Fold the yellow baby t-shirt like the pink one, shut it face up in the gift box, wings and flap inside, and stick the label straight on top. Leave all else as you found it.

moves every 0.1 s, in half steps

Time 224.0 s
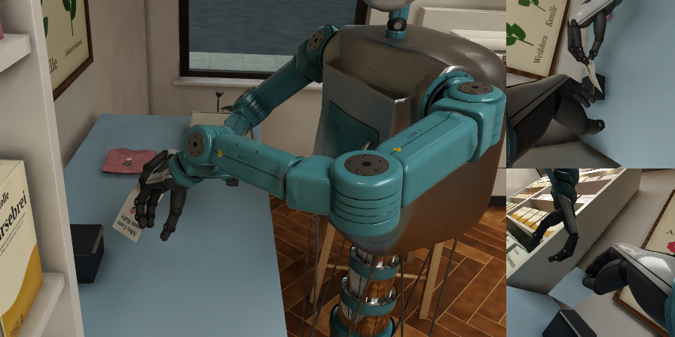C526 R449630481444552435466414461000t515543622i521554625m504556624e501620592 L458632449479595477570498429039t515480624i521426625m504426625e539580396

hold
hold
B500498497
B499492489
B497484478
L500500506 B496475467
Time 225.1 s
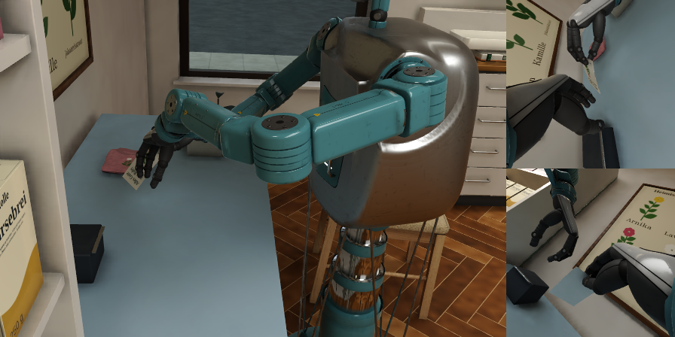C526 R443630540430552451458414471000t515543622i521554625m504556624e520620635 L444632507474595483551498414039t515480624i521426625m504426625e509580436

B489446425
B488445423
B488446424
B489448427
L502498498500500500500 B490451431
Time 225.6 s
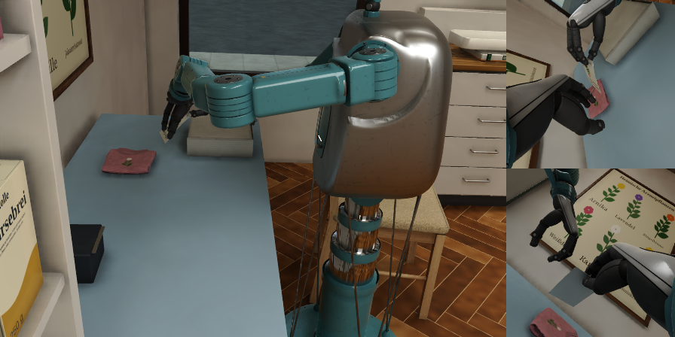C526 R454630609419552473451414484000t515543622i521554625m504556624e555620678 L446632577471595491524498403039t515480624i521426625m504426625e488580490

L500500498 B491455437
B492460444
B493467453
B495474464
B497482475
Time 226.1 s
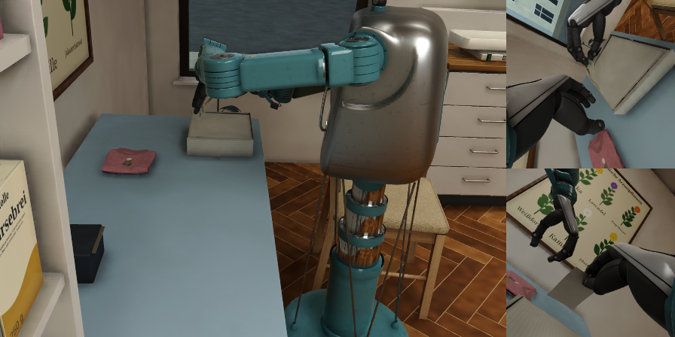C526 R474630653415551490449414494000t515543622i521554625m504556624e587620700 L459632623469595496504498400039t515480624i521426625m504426625e483580530

B499490486
hold
hold
hold
hold
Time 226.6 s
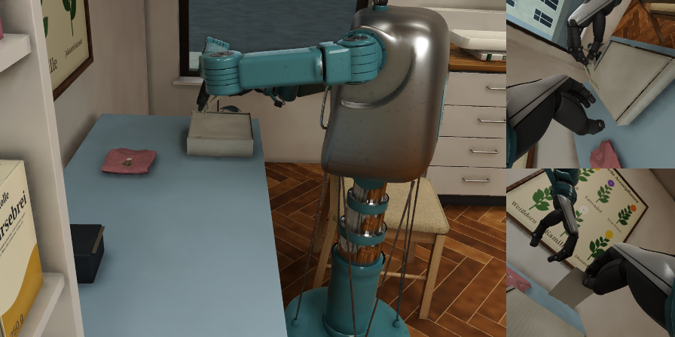C526 R476630657415552492449414495000t515543622i521554625m504556624e590620702 L461632628469595498502498400039t515480624i521426625m504426625e483580534

hold
Re496494506
Re486478516
Re479466524
R500500500e475462523
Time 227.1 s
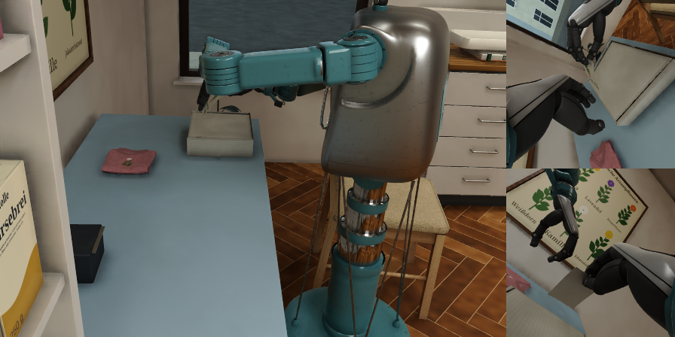C526 R476630658415551492449414495000t515543622i521554625m504556624e588616705 L461632628469595498502498400039t515480624i521426625m504426625e483580534

Re473462521
Re474462519
Re476464517
hold
hold
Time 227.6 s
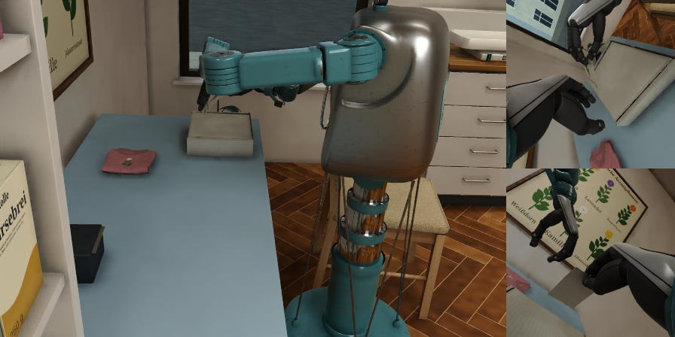C526 R476630658415551492449414495000t515543622i521554625m504556624e582608710 L461632628469595498502498400039t515480624i521426625m504426625e483580534

hold
hold
R500506502 L498504508
R502512502498502500500 L496508518502500500500
R502516504496504500500 L495512526504500500500
R502520504496506500500e498506496 L495514530504502500500
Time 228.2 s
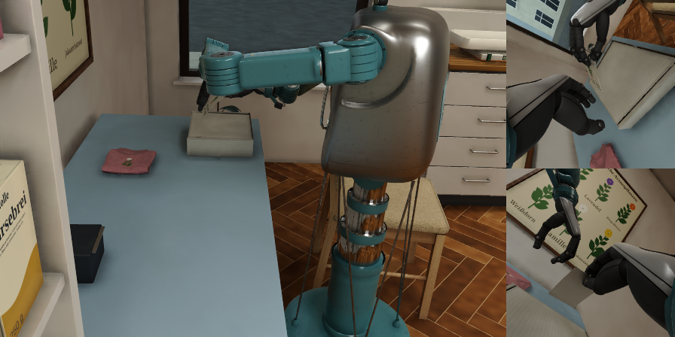C526 R477632658415551492449414497000t515543622i521554625m504556624e583609709 L460633632469595499501499400039t515480624i521426625m504426625e483581537

R502522506496506500500 L495516532504502502500
R502522506496506500500 L495516536506500502500
R504522506 L493516534506500500500
R504520504496504500500 L493514532
R502520504496504498500 L495514528504502500500
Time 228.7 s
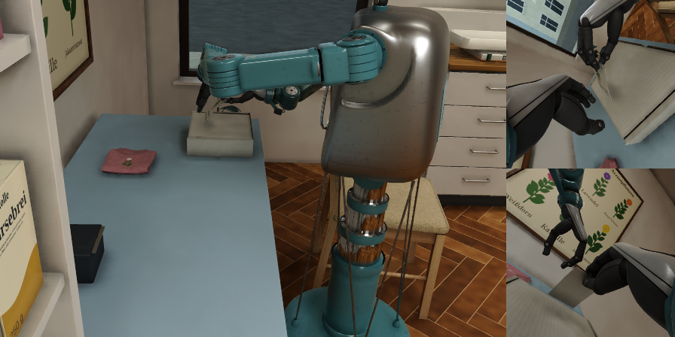C526 R478638660414551495449414503000t515543622i521554625m504556624e583612708 L459638640469595503501503400039t515480624i521426625m504426625e484584545

R502514502498504498500t501505498i499493497m500498499 L497510522
R502508502 L498506512502500502500
hold
hold
hold
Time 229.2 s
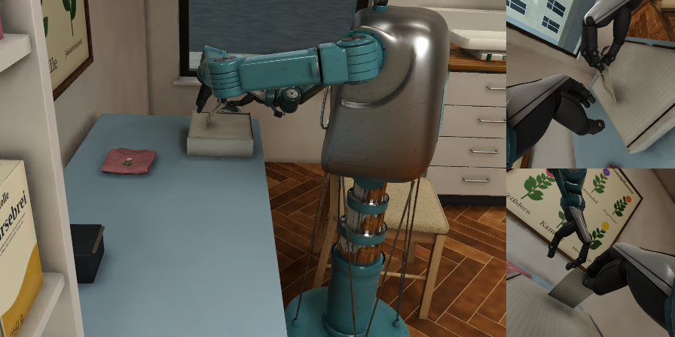C526 R478640660415552496448415504000t515543622i521554624m504556624e583613707 L458639644468595504500505400039t515480624i521426625m504426625e485586547

R498502500 L500500504
R496504500498502500500 L500500510
R496506500 L502502514
R498510500 L502502514
R502510500 L502504514
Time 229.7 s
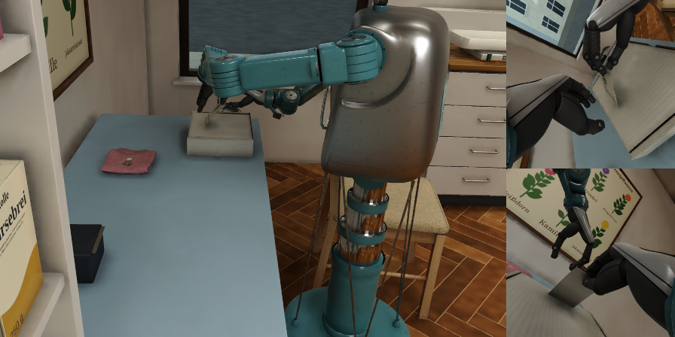C526 R477642660415552496448415505000t515543622i521554624m504556624e583613706 L459639646468595504500505400039t515480624i521426625m504426625e485586550

R506512500 L502506516
R510514500 L502508518
R514516500500500498500 L504510520
R516516500 L503512522
R516518502500500498500 L503512522
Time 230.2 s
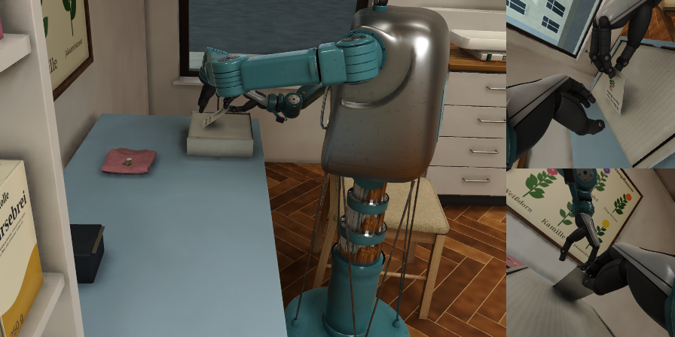C526 R480646660415553496447415505000t515543622i521554624m504556624e584615706 L459642651469595504500505400039t515480624i521426625m504426625e487587555

R512518502500500498500 L505516522
R510518502500500498500 L505520522
R510516500 L507524524
R510516500500500498500 L507526524
R508516500 L508528520
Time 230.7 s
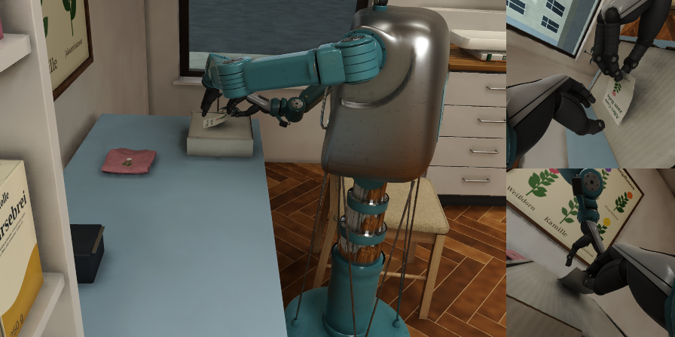C526 R483650661416554496446416505000t515543622i521554624m504556624e586616705 L461648658469595504500505400039t515480624i521426625m504426625e490590562

R506516500500500498500 L508528516
R506514500 L506524510
R506512500500500498500 L504522506
R504512500e496498500 L502520504
R504510500500500498500 L502518502
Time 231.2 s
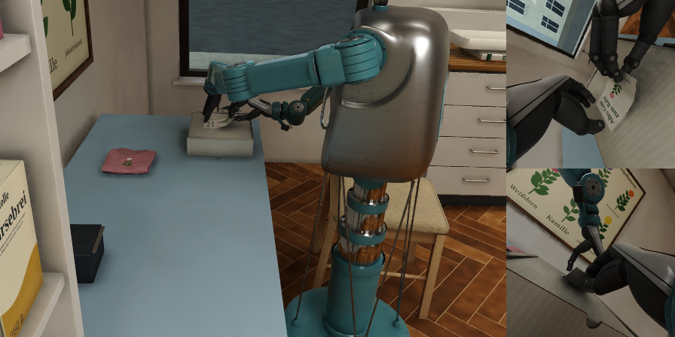C526 R485654661417555496445417505000t515543622i521554624m504556624e587616705 L462654660469595504500505400039t515480624i521426625m504426625e492594565

R502508500500500498500 L502516502
R502506500 L502512500
L502506500
hold
R500500500
hold
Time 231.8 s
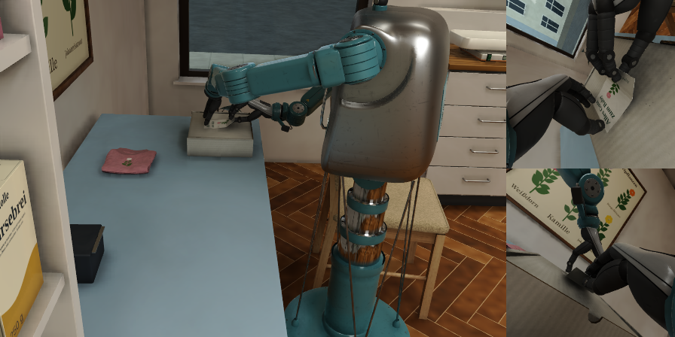C526 R485655661417556496444417505000t515543622i521554624m504556624e587616705 L463656660468595504500505400039t515480624i521426625m504426625e493595566

hold
L502504500
L504508500e500498500
L506510500e500498502
L504510502
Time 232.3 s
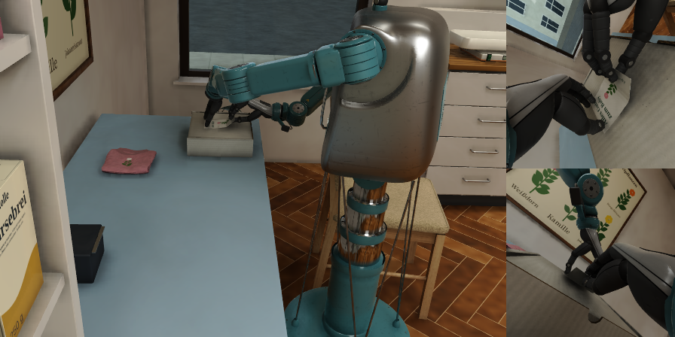C526 R485655661417556496444417505000t515543622i521554624m504556624e587616705 L463657660468595504500505400039t514480624i521426625m504426625e493595566

L504510500
L502512500t501500500
L500512500
L500514498t503499500
hold
Lt504499501i500499500
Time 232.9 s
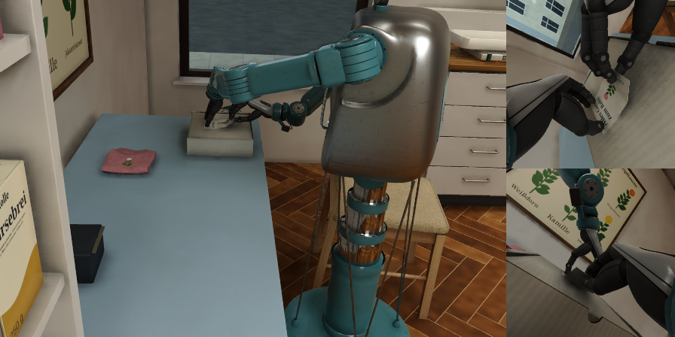C526 R485655661417556496444417505000t515543622i521554624m504556624e587616705 L464658660468595504500505400040t513481624i521426625m504426625e493595566

hold
Lt505499501
hold
Rt500503500i500497499m500499500 Lt506499500
Rt501500500i500499500m500499500 L498512498
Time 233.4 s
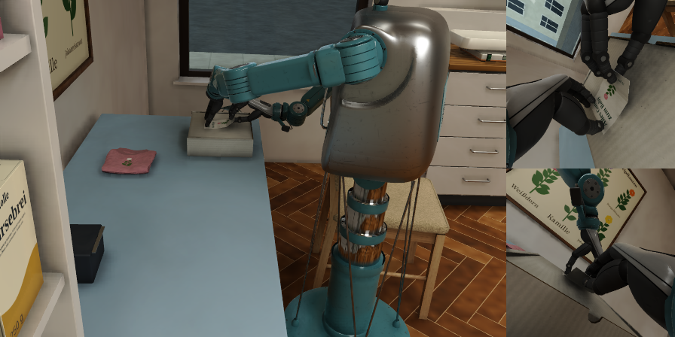C526 R485655661417556496444417505000t515543623i521554624m504556624e587616705 L464657660468595504500504400040t513481624i521426625m504426625e493595567

R500498502t500499500i500501500m500501500 L498510498t507499500
Rt500498500i500502500m500502500 L500508498
R498498500t500501500i500500499m500500499
R498498500t500500499i500501500m500501500 L502508500t507499500
R502498500t500494500i500505500m500505500
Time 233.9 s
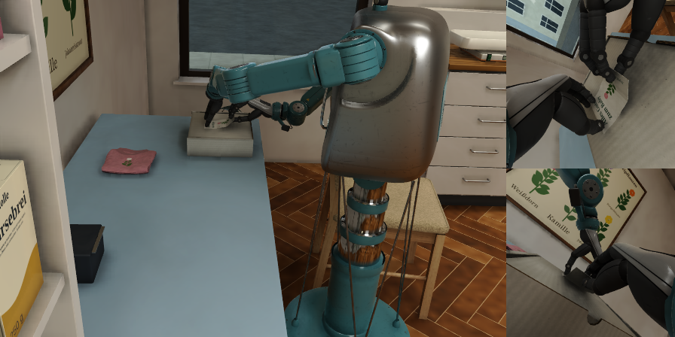C526 R485654661417556496444417505000t515542622i521556624m504558624e587616705 L464657660468595504500504400039t514480624i521426625m504426625e493595566

R504500502t500489501i500507501m500505501 Lt507499501
R510500502t500488502m500505501 L502508500
R514500502t500489502i500505501m500503501
R522500501t500490501i500505501m500504501
R530498501t500491500i500504500 Lt503500500
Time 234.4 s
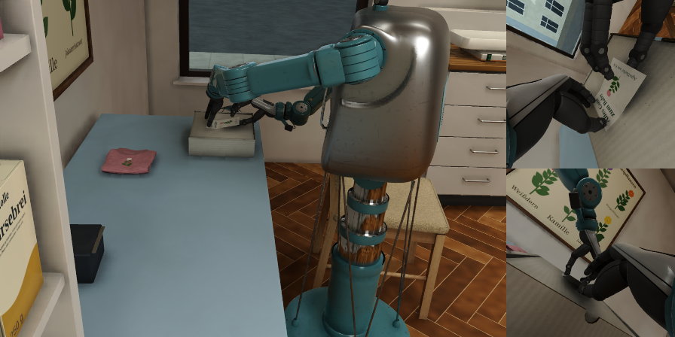C526 R489654661417556496444417505023t516526625i521565626m504565625e589616706 L464657660468595504500504400037t519478625i521426625m504426625e493595566

R540496503t500491500i500505500m500505500 Lt501501500
R546492505 Lt500503500
R548490505t500498500i500505500m500505500
R542488505t500501500m500504500 Lt499504500
R538488503t500501500i500505500m500505500
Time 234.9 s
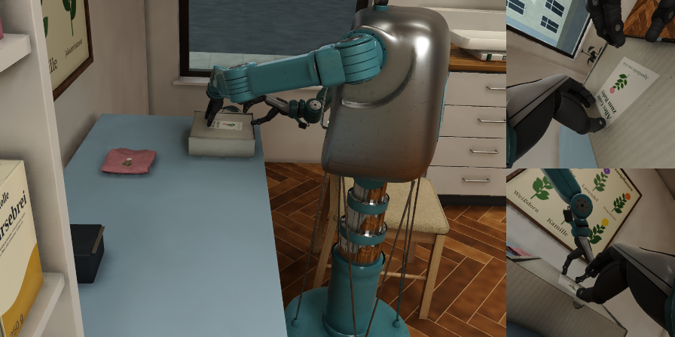C526 R500651662417556496444417505036t515520624i521571625m504571625e597613709 L464657660468595504500505400037t518478624i521426625m504426625e493595567

R534486503 Lt498505500
R532486503t500498500i500504500m500503500 Lt498505501
R526488503m500502500 Lt497505501
R516492500e506488508 Lt497505501
R506496500 Lt497506501
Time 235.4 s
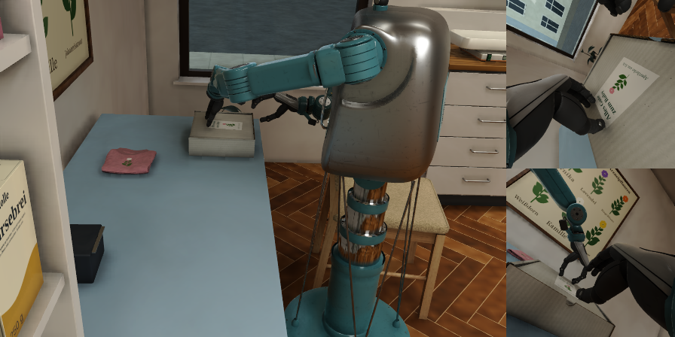C526 R507648662417556496444417505041t515519624i521575625m504575625e602609712 L464657660469595504500505400039t516480624i521426625m504426625e493595567

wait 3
Lt500503500
hold
R498502500
R498502498
Lt501502500
hold
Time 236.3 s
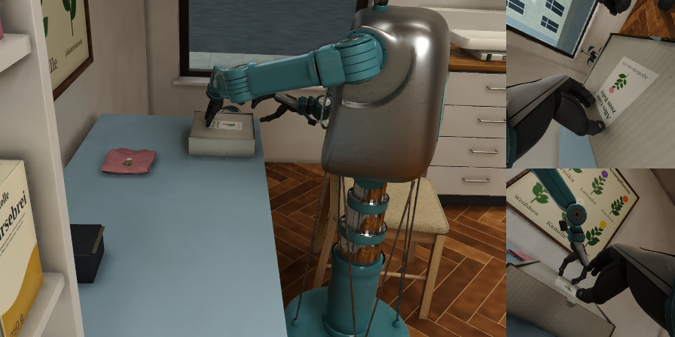C526 R507648662417556496444417505042t515519624i521575625m504575625e602609712 L464657660468595504500505400041t514481625i521426625m504426625e493595566

Lt501501501
hold
L498506498
L498500498
L500494498t502501500
L506490500
R500500500 L516490502t500499499
L520496504
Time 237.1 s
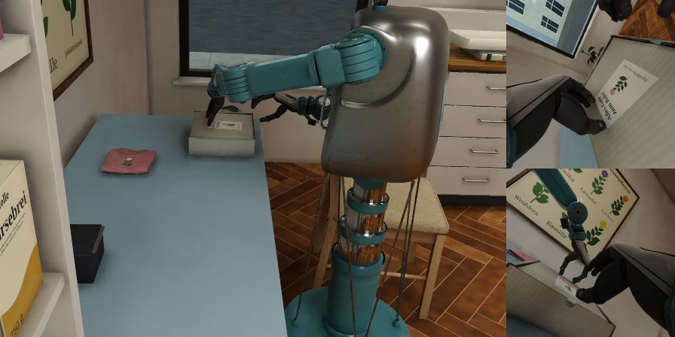C526 R507648662417556496444417505042t515519624i521575625m504575625e602609712 L466656660468595504500505400041t516482625i521426625m504426625e493594566

L518502504
L514508502
L508510500
L502510500
L500508500
